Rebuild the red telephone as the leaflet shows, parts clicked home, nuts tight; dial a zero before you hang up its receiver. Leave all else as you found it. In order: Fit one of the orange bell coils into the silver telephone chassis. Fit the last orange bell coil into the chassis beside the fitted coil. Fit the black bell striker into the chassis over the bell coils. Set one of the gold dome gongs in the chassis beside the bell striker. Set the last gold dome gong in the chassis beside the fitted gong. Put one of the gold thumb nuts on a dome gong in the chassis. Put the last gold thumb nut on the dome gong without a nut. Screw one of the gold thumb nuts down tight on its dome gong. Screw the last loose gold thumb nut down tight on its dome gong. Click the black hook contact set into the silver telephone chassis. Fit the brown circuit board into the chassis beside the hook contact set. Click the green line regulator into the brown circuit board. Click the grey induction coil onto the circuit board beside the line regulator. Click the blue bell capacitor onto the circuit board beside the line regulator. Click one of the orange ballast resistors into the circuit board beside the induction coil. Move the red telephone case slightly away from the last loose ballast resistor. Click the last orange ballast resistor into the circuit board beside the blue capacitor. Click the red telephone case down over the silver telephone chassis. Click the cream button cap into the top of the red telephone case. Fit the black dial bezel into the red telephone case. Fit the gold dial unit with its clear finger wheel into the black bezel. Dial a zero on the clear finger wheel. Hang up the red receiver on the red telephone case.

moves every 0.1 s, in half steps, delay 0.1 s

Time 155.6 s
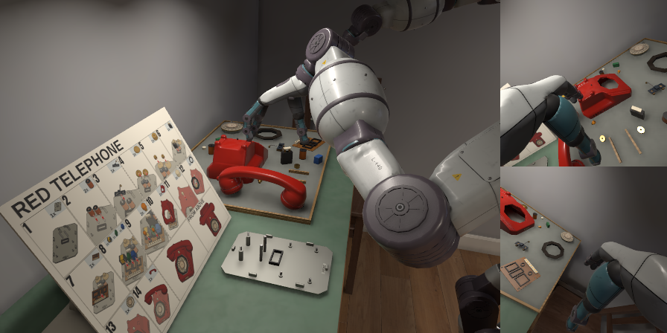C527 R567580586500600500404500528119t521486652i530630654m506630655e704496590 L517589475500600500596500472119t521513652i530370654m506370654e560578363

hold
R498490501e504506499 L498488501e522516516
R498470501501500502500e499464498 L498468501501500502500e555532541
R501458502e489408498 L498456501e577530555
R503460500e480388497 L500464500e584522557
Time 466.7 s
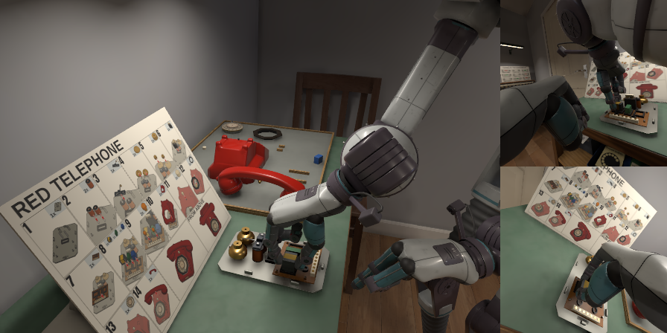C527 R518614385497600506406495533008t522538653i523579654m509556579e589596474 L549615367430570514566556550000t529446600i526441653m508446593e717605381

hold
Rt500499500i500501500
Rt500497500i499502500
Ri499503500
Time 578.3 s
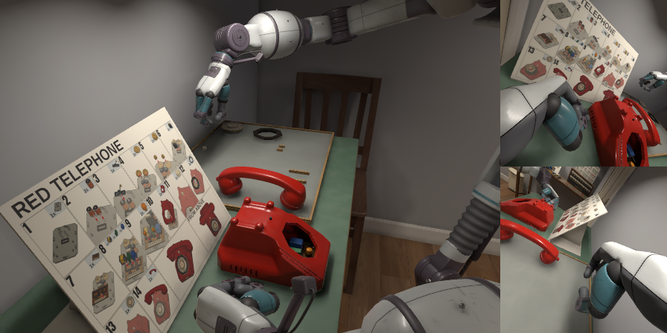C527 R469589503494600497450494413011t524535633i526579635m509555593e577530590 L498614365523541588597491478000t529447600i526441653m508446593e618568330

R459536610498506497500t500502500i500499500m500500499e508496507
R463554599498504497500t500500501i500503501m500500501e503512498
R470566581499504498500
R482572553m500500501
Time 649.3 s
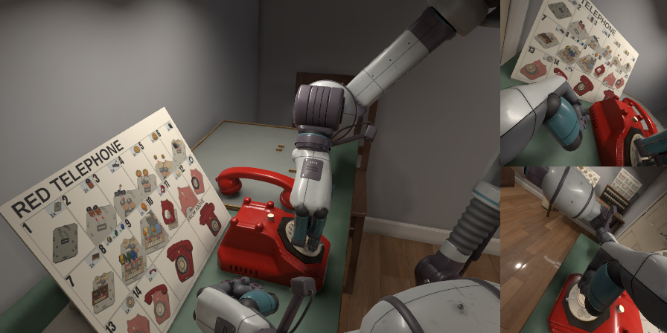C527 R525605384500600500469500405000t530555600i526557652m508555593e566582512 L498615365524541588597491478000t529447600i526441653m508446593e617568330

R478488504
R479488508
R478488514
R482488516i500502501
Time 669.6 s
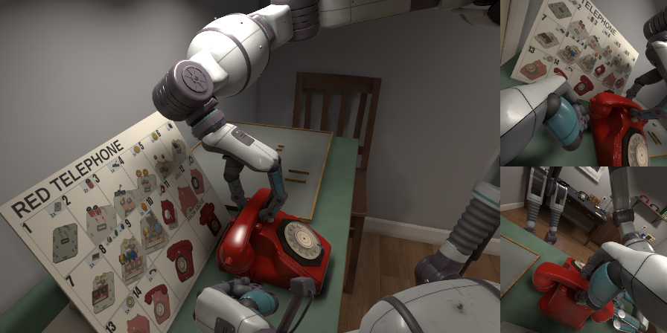C527 R502594398505600498594495467025t522533653i530578654m506578654e527516496 L497615365524541588597491478000t529447600i526441653m508446593e617568330

hold
R500504500
hold
hold
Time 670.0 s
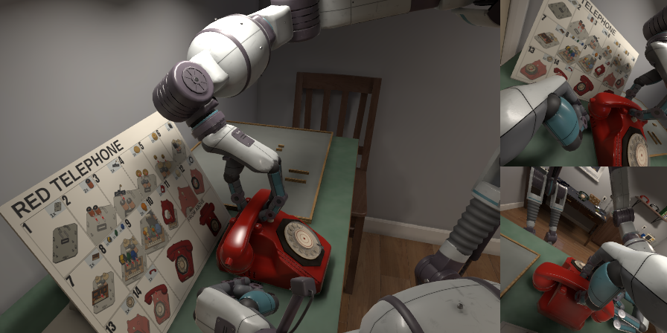C527 R502594398505600498594495467025t522533653i530578654m506578654e527516495 L498615365524541588597491478000t529447600i526441653m508446593e617568330

hold
R498502501t502522494i500487496m500493498
Rt501508498i500496499m500498499
Rt500499500i500501500m500501500
hold
Ri500501500m500501500
R500500500t500500499i500501500m500501500
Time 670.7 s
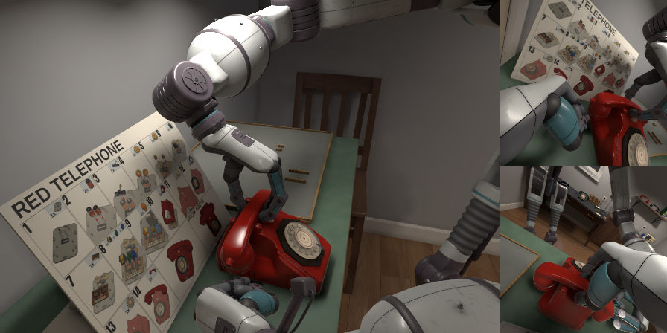C527 R502595398505600498594495467029t522531653i530580654m506580654e527516495 L497615365524541588597491478000t529447600i526441653m508446593e617568330

Rt500497500i500503500m500503500
Rt500494500i500508500m500509500
Rt500493500i500512500m500510500
Rt500496500i500512500m500507500
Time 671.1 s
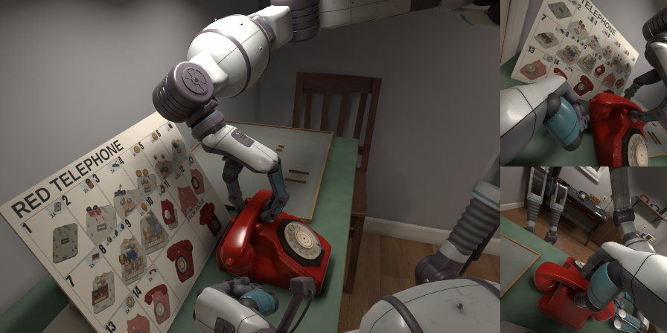C527 R501595398505600498594495467041t521526653i530586654m506588654e527516496 L497615365524541588597491478000t529447600i526441653m508446593e617568330

Rt500499500i500510500
Ri499507500
R502498499i500499500
R500484500i500496500
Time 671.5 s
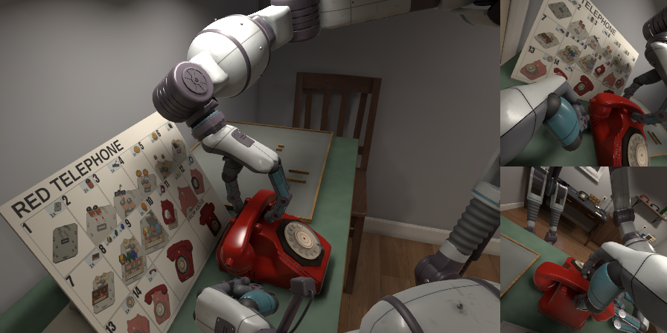C527 R502594398505600498594495467048t521525653i530595654m506590654e527516496 L497615365524541588597491478000t529447600i526441653m508446593e617568330

R498468501e494480509
R500462500e494476509
R503466500e496482508
R500476500e498488504
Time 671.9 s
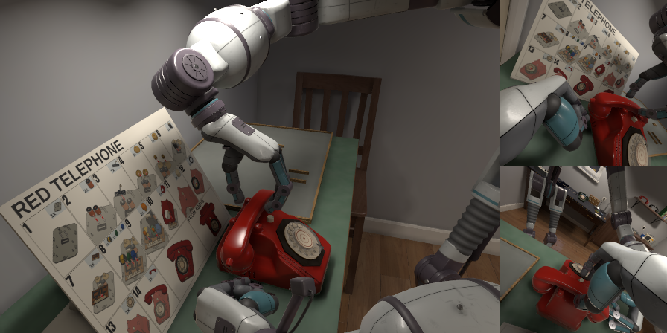C527 R502587398505600498594495467046t521525653i530591654m506590654e526512497 L497615365524541588597491478000t529447600i526441653m508446593e618568330

Re500496500
hold
hold
R507492502t500497500i500502500m500504500 L504486502
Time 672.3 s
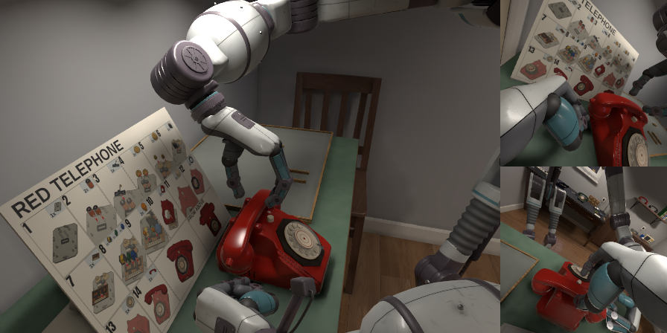C527 R502586398505600498594495467046t521525653i530591654m506590654e526511497 L497615365524541588597491478000t529447600i526441653m508446593e618568330

R519482506t500494500i500506500m500507500 L511470505
R531466512t500491500i500509500m500510500 L519448506
R542458516t500489500i500511500m500511500e499476543 L526432508e542492459
R547452517t500488500i500511500m500511500e500472544 L529422509
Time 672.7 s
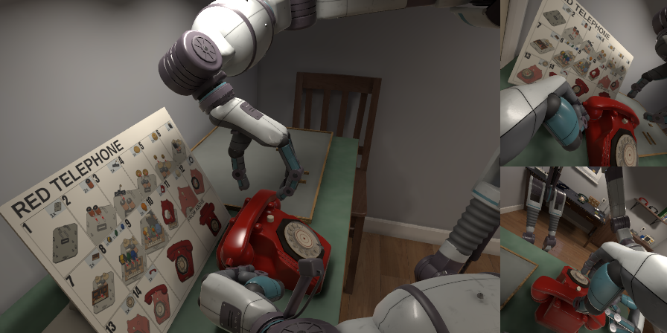C527 R508580400504600498594495467064t521516653i530600654m506601654e526508504 L501605366523541588597491478000t529447600i526441653m508446593e624568324

R545454517499500498500t500488500i500511500m500511500e501476542 L529420509
R534466512t500489500i500511500m500511500 L528422511
R523480508t500489500i500511500m500511500 L527424510
R510488503t500489500i500511500m500511500 L526422508
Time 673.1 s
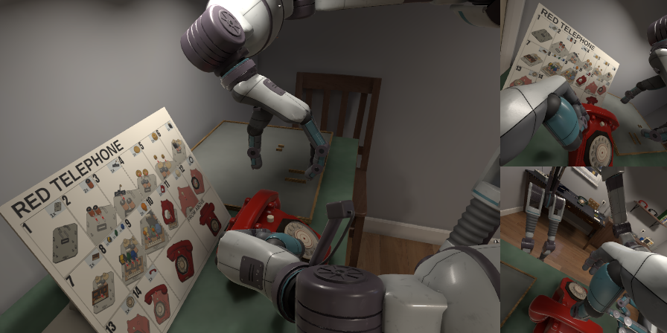C527 R515572403504600497594495467092t521502653i530614654m506615654e526504511 L507587368523542588597491478000t529447600i526441653m508446593e632565316

Rt500488500i500508501m500511500 L526426508
R500500500t500489499i500511500m500511500 L520442507
Rt500492499i500508499m500509500 L512460503
L507480502
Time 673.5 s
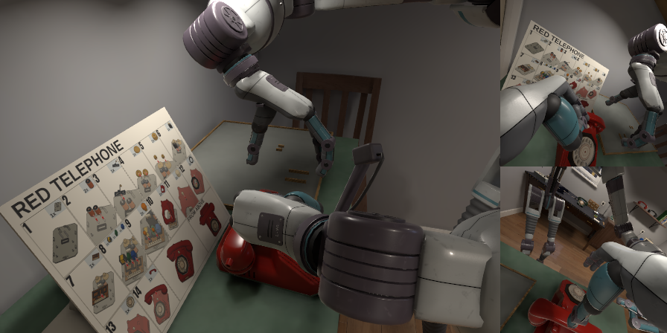C527 R516572403505600497594495467119t521488652i530628654m506628655e526504511 L511574370523542588597491478000t529447600i526441653m508446593e637562311

hold
hold
hold
hold
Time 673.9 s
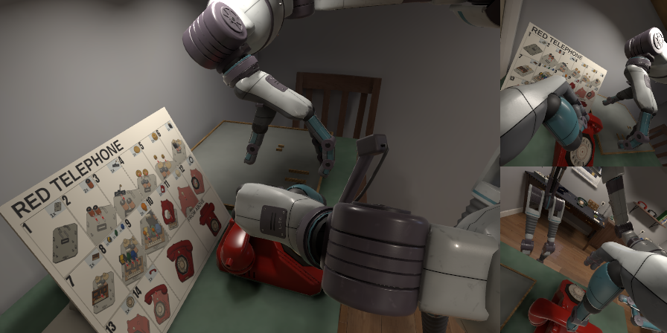C527 R516572403505600497594494467119t521486652i530629654m506630654e526504511 L512574370524541588597491478000t529447600i526441653m508446593e637562311

hold
hold
hold
hold
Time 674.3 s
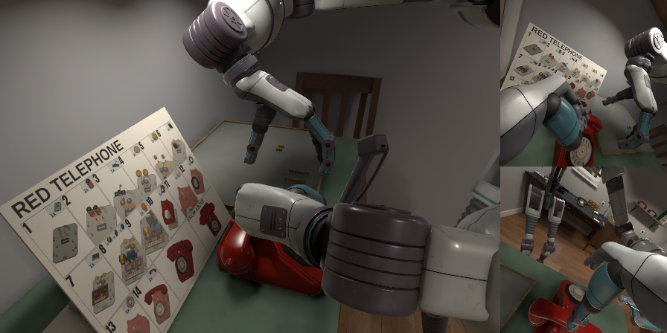C527 R516572403505600497594494467119t521486652i530629654m506630654e526504511 L512574370524541588597491478000t529447600i526441653m508446593e637562311

hold
hold
hold
hold
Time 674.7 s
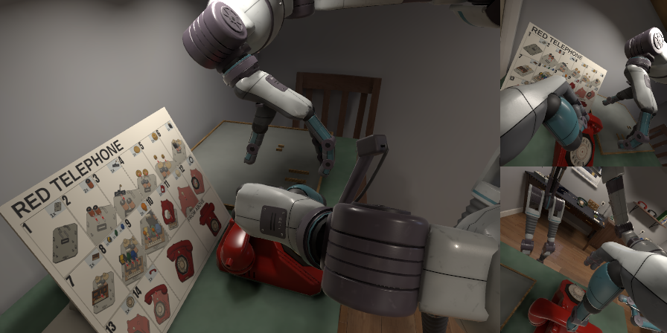C527 R516572403505600497594494467119t521486652i530629654m506630654e526504511 L512574370524541588597491478000t529447600i526441653m508446593e637562311

done
